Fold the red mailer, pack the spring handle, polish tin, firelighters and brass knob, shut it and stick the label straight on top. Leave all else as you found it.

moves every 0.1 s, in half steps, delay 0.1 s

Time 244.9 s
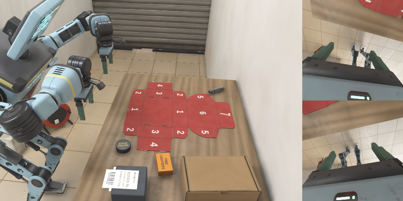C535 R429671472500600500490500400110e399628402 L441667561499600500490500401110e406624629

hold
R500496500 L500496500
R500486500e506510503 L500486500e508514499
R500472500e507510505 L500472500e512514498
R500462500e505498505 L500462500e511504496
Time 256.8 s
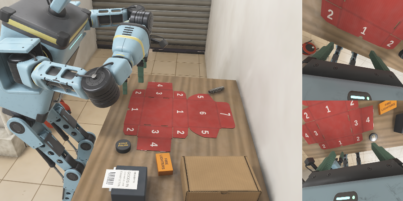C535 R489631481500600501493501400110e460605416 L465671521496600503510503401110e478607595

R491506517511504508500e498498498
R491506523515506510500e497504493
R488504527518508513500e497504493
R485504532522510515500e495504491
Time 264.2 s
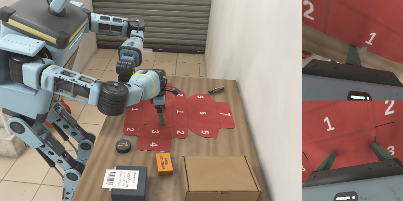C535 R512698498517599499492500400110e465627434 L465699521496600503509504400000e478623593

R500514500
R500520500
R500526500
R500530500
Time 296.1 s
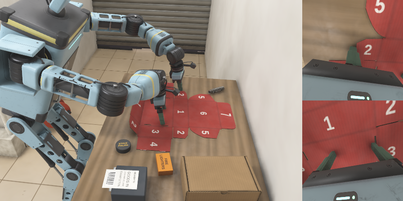C535 R513698498518598499491500400109e465628434 L539700556521598499474505403000e475622606

L503498492490502470500
L501498492490500474500
L501498492492492485500
L499500492497484495500
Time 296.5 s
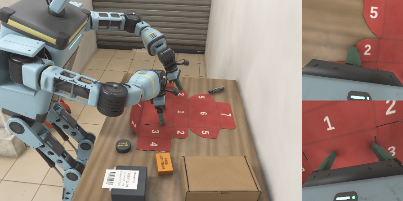C535 R513698498518598499491500400109e465629434 L539699556541591494476504403000e472621615

L499502492498480500500
L499504492498478502500
L499506494498478502500
L499506494498478502500
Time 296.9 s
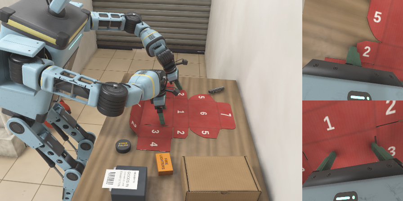C535 R513698498518598499491500400109e465629434 L539698556543590500493504400000e472622614

L499504494498478502500
L499502494496480501500e503496490
L499502492485488504500
L499502490473498504500
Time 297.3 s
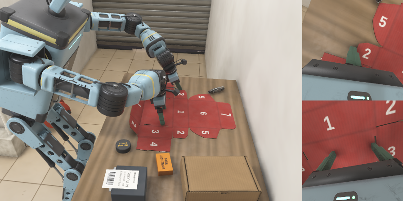C535 R513698498518598499491500400109e465628434 L539698556542590505509502400000e473622612

L499500490465502505500
L499496490463502505500
L500494488461502504500
L500490488463502505500
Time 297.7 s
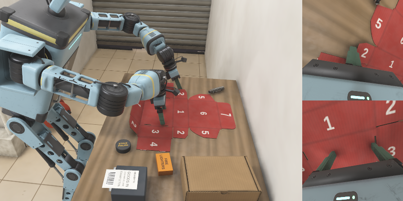C535 R513698498518598499491500400109e465628434 L538697555540590483509477403000e469624619

L500482486473500504500
L499476482486502502500
L500470474494508501500e504484501
L499468467498514500500e509482493
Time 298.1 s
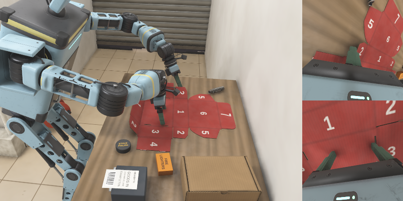C535 R513698498518598499491500400109e465628434 L538692553538587468509462408000e466625625

L500470462502520498500e512484486
L500476456506526499500e516486476
L495490449509528505500e522490461
L490504444512526512500e526494445
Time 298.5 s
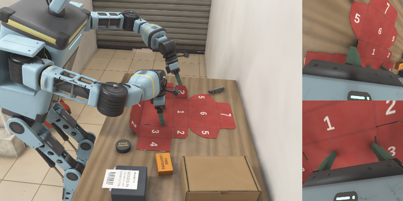C535 R513698498518598499491500400109e465629434 L537686544533587464493464407000e469622621

L493510440518516517500e533492426
L497514439521506519500
L497530441519502521500
L500542447513500522500
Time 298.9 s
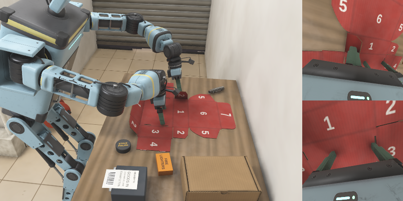C535 R513698498518598499491500400109e465628434 L535688531517595474487476404000e475620606

L500552460507500519500
L502552474502500514500
L502536488
L505508497502500502540
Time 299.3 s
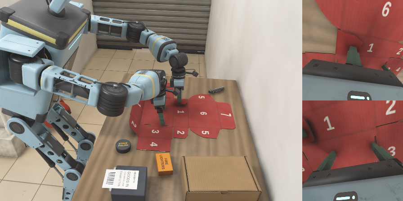C535 R513698498518598499491500400109e465628434 L534697524505598478490479403000e478626589

L506470499505502505540
L509436505511500508540
L511416508515500508535e510442475
L510424518519500511500
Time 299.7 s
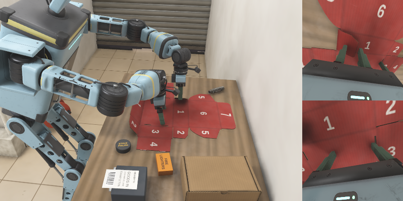C535 R513698498518598499491500400109e465628434 L535688524501599484490484402042e479622586

L516450541520500513500
L518482555520502513495
L516520545515502508500
L512548526507500505500
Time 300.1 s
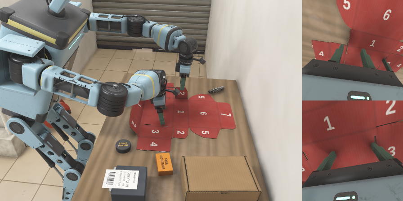C535 R513698498518598499491500400109e465628434 L537678533493600499490498401050e480614579

L507562509
L506560503
L504538501
L504514499
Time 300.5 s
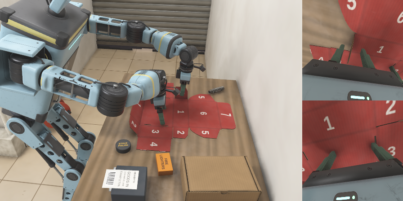C535 R513698498518598499491500400109e465628434 L538690535491600500490499401050e479620575

hold
hold
L504504501500500500495
hold
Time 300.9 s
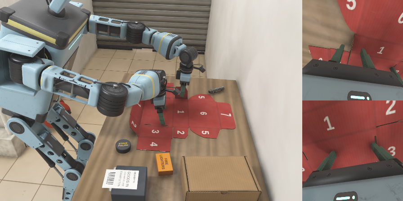C535 R513698498518598499491500400109e465628434 L538690535491600500490499401050e479621575

L504504501500500500495
hold
L504504499500500500495
hold
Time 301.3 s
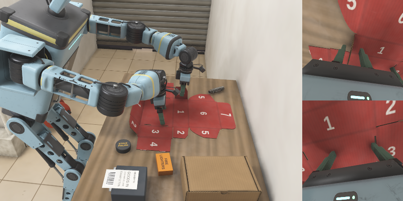C535 R513698498518598499491500400109e465628434 L538690535492600500490500401036e479621575

L504504499500500502495
hold
L504504501500500500495
hold
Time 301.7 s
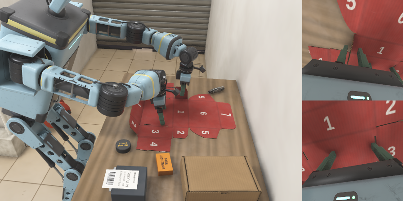C535 R513698498518598499491500400109e465628434 L538691535491600500490499401026e479621575

L504504501502500500495
hold
L504502499500500502495
hold
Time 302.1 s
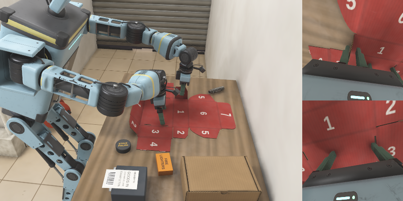C535 R513698498518598499491500400109e465628434 L538691535492600501490500401016e479621575

L504504501500500500495
hold
L504504501500500500497
hold
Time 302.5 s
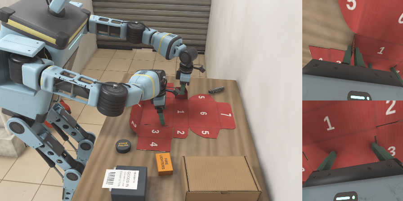C535 R513698498518598499491500400109e465628434 L538691535492600501490500401006e479621575

L504504499500500500497
hold
hold
hold
L490496499499500496500
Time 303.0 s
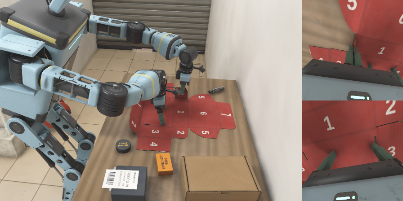C535 R513698498518598499491500400109e465628434 L538691535492600501490500401003e479621575

L476488500497500492505e505476574
L462484500497500492500
L451486501497502492500
L447494500497502492500
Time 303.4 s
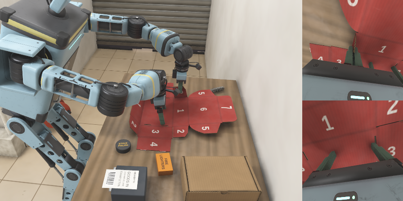C535 R512698498517598499492500400109e465628434 L534688536500600501491501400003e479617587

L447504500497502493500
L448514498499502494500
L448524498499502492500
L452532499497504492500e491502533
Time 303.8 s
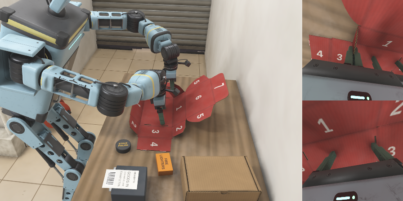C535 R512698498517598499492500400109e465628434 L524687537511599500491501400003e477615600

L458536498497504493500
L472538498497502492500
L484540496497504490500
L497542495498504486500
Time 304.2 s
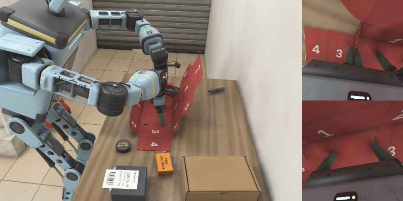C535 R512698498518598499492500400109e465628434 L517692538521598499491500400003e476615606

L505544495496502483505
R498544498 L509538493496502487500
hold
hold
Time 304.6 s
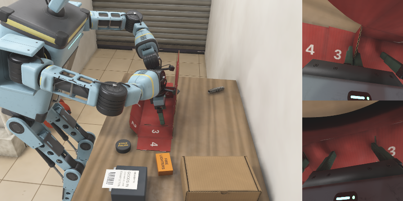C535 R512698498518598499492500400109e465628434 L515698538533594498491500400003e475619608

hold
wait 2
L511514496500504502490
L511520496
L509526495
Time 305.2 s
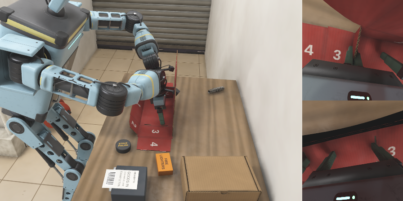C535 R512698498518598499492500400109e465628434 L516698538533594497491500400003e475619608

L509530495
L508532497
hold
L508532497
hold
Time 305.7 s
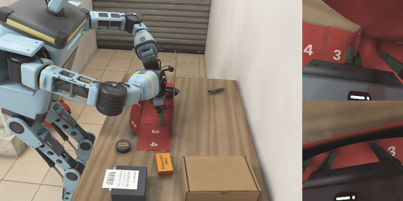C535 R512698498519598499492500400109e465628434 L516698537534594497491500400003e475620608

hold
R505480497505500495500
R505450497508500485500 L509536495
R511418496512500473500
R509408495513498469460e487458448 L504538501
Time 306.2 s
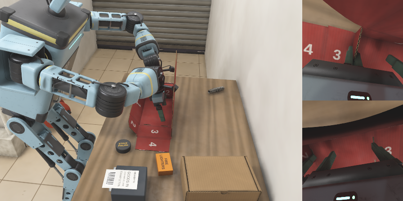C535 R513690498526596502492505400110e464626430 L516698537533594497490500400003e475620608

R513398496515498470460e487454452
R515398496515500470460e484460455
R519400495513500469460e484466459
R529406494512500471460e486470470 L502538500
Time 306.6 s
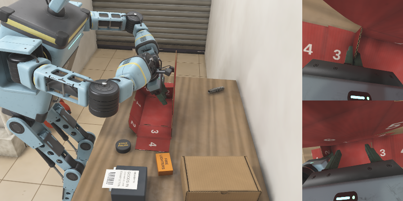C535 R514667497549586512495517402066e461617419 L516698537534594497490500400003e475620608

R556444492509500481460e496482489
R582484490503500492460e506494511 L502540500
R588512491500500500470e513506524
R575522487500498500500e509510520
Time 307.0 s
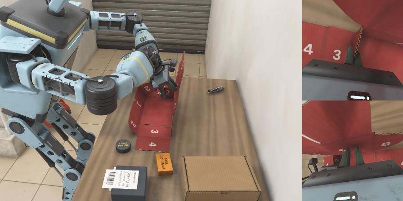C535 R527656495559579517497522403008e460613417 L516698537534594497490500400003e475620607

R519530464500488502500e486512474
R464530440498478502500e456508425
R438536424498474502500
R438538424500474500500
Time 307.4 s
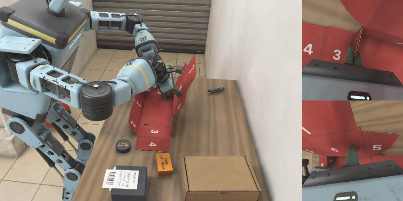C535 R527661487556579523509522403000e457615411 L516698537534594497490500400003e475620607

R454546425502472498500
R473554421505472495500
R484560419507474493500
R493562422507474493500e438514455
